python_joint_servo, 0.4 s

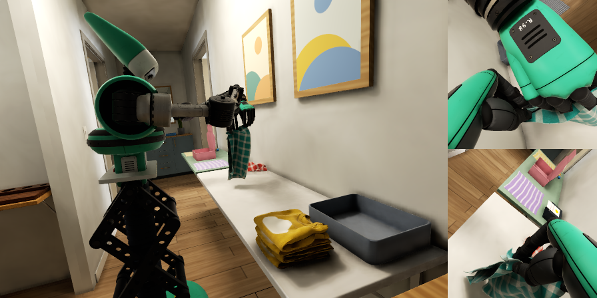R joints 84 1 -67 69 89 -75 -28, 462 173 312, 1 -1 -100, -4 100 -1, 0, tips 15 36 124, 21 51 126, 9 51 127, -13 47 122, -27 49 109. L joints 87 40 -66 68 110 -88 -57, 555 176 336, 0 0 -100, -6 100 0, 0, tips 16 -43 125, 22 -53 126, 4 -48 125, -12 -47 122, -27 -49 110. Torso joints 329. Base. Camera 102 -948 408, 27 95 -16, 95 -29 -9
right.servo_j([1.463, 0.017, -1.171, 1.211, 1.559, -1.311, -0.487])
right.gripper.move(0.000)
right.move_thumb(0.015, 0.036, 0.124)
right.move_index(0.021, 0.051, 0.126)
right.move_middle(0.009, 0.051, 0.127)
right.move_ring(-0.013, 0.047, 0.122)
right.move_little(-0.027, 0.049, 0.109)
left.servo_j([1.520, 0.695, -1.145, 1.179, 1.912, -1.535, -1.002])
left.gripper.move(0.000)
left.move_thumb(0.016, -0.043, 0.125)
left.move_index(0.022, -0.053, 0.126)
left.move_middle(0.004, -0.048, 0.125)
left.move_ring(-0.012, -0.047, 0.122)
left.move_little(-0.027, -0.049, 0.110)
torso.move(0.329)
base.move(0.000, 0.000, 0.000)

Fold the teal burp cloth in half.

right.move_thumb(0.020, 0.076, 0.103)
right.move_index(0.019, 0.028, 0.115)
right.move_middle(0.005, 0.038, 0.119)
right.move_ring(-0.013, 0.048, 0.122)
left.move_thumb(0.021, -0.081, 0.103)
left.move_index(0.019, -0.028, 0.114)
left.move_middle(0.005, -0.037, 0.119)
left.move_ring(-0.012, -0.048, 0.122)
